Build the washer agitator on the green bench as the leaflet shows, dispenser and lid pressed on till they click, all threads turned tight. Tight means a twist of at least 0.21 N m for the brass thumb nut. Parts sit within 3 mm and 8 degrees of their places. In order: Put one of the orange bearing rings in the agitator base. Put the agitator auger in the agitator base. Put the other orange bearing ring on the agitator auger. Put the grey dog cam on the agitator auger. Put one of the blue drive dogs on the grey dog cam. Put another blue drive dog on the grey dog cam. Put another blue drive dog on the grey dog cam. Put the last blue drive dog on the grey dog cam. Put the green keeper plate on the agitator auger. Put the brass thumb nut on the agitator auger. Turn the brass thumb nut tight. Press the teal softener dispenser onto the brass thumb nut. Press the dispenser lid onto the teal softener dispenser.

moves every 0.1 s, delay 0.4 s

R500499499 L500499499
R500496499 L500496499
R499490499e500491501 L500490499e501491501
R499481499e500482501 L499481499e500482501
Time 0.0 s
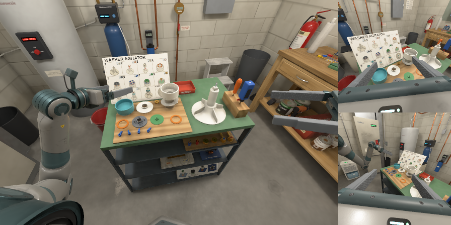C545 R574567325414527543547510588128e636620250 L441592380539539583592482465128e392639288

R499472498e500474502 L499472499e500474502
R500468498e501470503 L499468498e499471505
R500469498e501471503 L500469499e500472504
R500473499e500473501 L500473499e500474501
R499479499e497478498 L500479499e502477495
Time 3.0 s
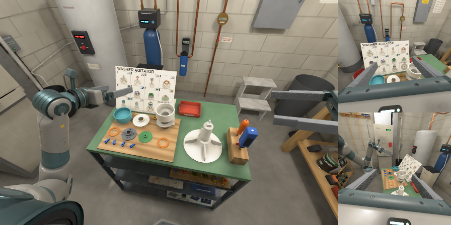C545 R574568325414527543547510588128e635620250 L441592380539539583592482465128e391639287

hold
hold
hold
hold
hold
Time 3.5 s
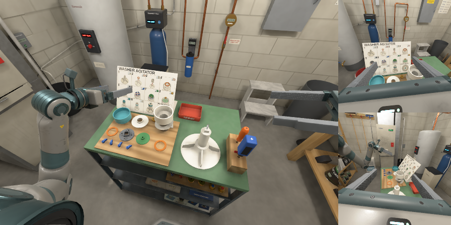C545 R574567325414527543547510588128e636620250 L441592380539539583592482465128e392639287

hold
hold
hold
R502501502499502499500 L504501501500501501462
R506503507498505499500 L511505503499501502500
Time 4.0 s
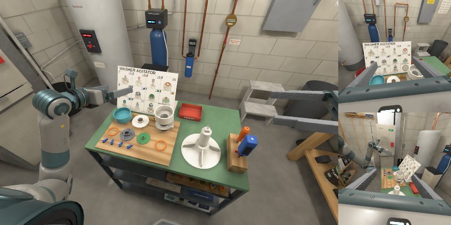C545 R574567325414527543547510588128e636620250 L441592380539539583592482465128e392639288

R512507513497509498500 L523514503498503504500
R517511519495512497500 L534524499496505506500
R521514521494515496500 L546537490494510510500
R524515522494516495500 L553549480492514514500
R526515522494517495500 L555559471491519516500
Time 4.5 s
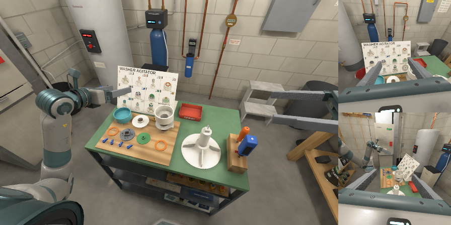C545 R576568328416529547551511585128e637620249 L445594381540541582592484464090e394639289

R527515521493517495500 L554566465489522517500
R529516519493518495500 L549571462489525517500
R530516517493518495500e506494494 L544574461489526516500e501505490
R531516515493518495500 L536577462490526513500e498506484
R532515513493517495500 L530576464491525510500e496506481
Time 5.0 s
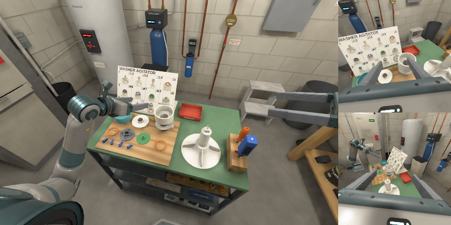C545 R586575338431539561570515570128e641616246 L467616373546558567584496446090e398641289

R533515511493517495500 L520569470493520507500e494505479
R533515509494517495500 L512558477495515505500e494503481
R534515506494518495500 L505542484497510503500e495502485
R534514504494517495500 L501529490498506501500
R534514502493517495500 L499515495499503500500
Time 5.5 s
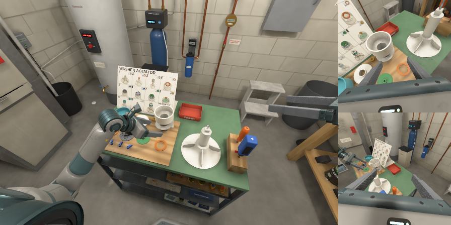C545 R600583345451550571586515548128e644613243 L483648358552576540559501420090e396644282

R532513501493516496500
R526510500495513497500
R519506499497509497500
R510503498498505498500
hold
